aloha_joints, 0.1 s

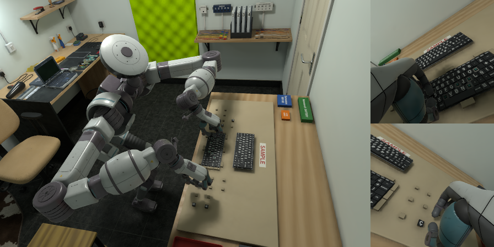R joints 148 93 -103 131 69 -72 48, 596 -440 48, -2 0 -100, 99 -12 -2, 5, tips 24 40 134, 26 77 136, 9 55 93. L joints 130 20 -87 123 59 -102 102, 613 -111 43, 0 0 -100, -100 -6 0, 0, tips 24 -43 134, 27 -72 136, 9 -55 79. Torso joints 269. Camera 780 -1048 964, -24 72 -65, 97 21 -11
[2.270, 0.348, -1.511, 2.146, 1.033, -1.775, 1.787, 0.00, 0.024, -0.043, 0.134, 0.027, -0.072, 0.136, 0.009, -0.055, 0.079, 2.588, 1.616, -1.796, 2.279, 1.201, -1.256, 0.838, 0.04, 0.024, 0.040, 0.134, 0.026, 0.077, 0.136, 0.009, 0.055, 0.093, 0.269]

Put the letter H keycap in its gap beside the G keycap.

[2.303, 0.266, -1.541, 2.084, 1.049, -1.758, 1.823, 0.00, 0.025, -0.048, 0.132, 0.028, -0.067, 0.134, 0.009, -0.055, 0.079, 2.591, 1.689, -1.791, 2.218, 1.230, -1.221, 0.701, 0.04, 0.024, 0.041, 0.133, 0.026, 0.076, 0.136, 0.009, 0.055, 0.093, 0.268]
